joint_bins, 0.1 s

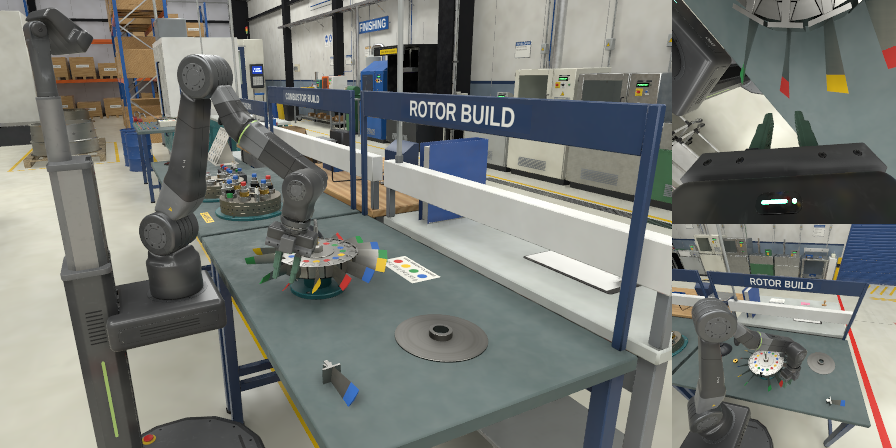R joints 45 29 95 -2 70 82, 280 -322 132, -20 15 -97, 79 -57 -25, 30. Torso joints 472. Base. Camera -49 -1368 593, 39 87 -29, 91 -42 -3

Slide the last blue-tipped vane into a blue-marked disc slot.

138 132 124 120 125 110 70 128 128 128 128
